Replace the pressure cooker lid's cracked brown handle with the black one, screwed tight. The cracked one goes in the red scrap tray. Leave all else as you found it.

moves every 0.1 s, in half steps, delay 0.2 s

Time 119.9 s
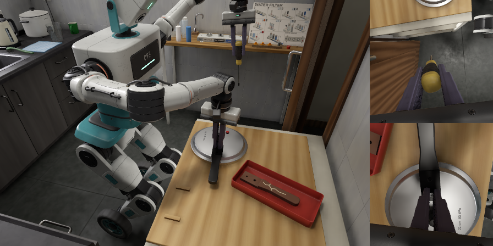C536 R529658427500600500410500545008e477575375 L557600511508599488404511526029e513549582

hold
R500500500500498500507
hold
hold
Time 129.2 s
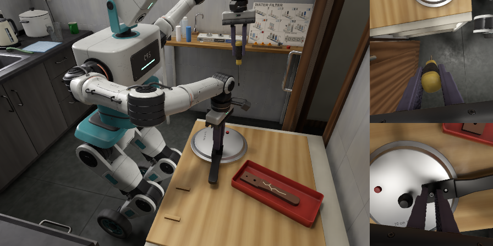C536 R528658427500600500465500406015e477578374 L557600511508599488404511526029e513549582

R500500500500390500500
R500500500500390500500
R500500500501390502500
R500500500501390502500
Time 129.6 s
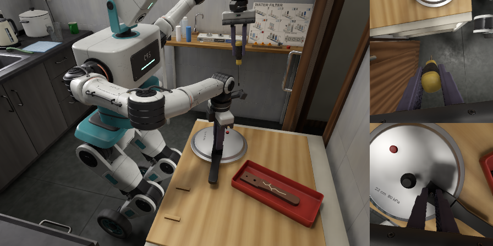C536 R529658427500600500545500411015e477580373 L557600511508599488404511526029e513549582

R500500500500390500500e497500497
R499500498500390500500
R500500500500390500500
R500500500500390500500
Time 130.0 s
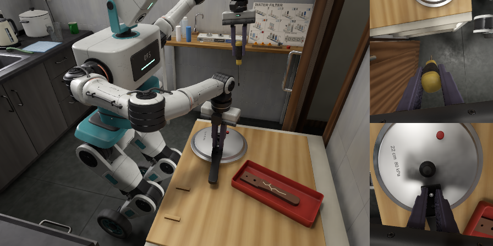C536 R529658427500600500593500463015e477581373 L557600511508599488404511526029e513549582

R500500500500390500500
R500500500500390500500
R500500500501390502500e500500500
R500500500501390502500
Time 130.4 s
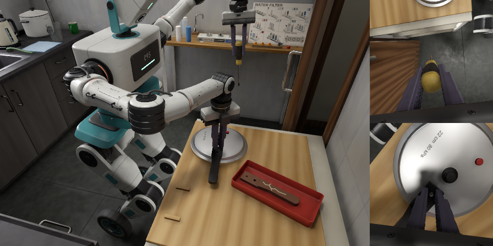C536 R529658427500600500585500553015e477582373 L557600511508599488404511526029e513549582

R500500500500390500500
R500500500500390500500
R500500500500390500500
R500500500500390500500
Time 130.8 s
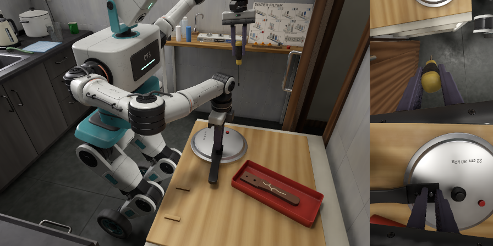C536 R529658427500600500519500598015e477583373 L557600511508599488404511526029e513549582

R500500500500390500500e500498500
R500500500500414500500
R500500500500458500500
R500500500
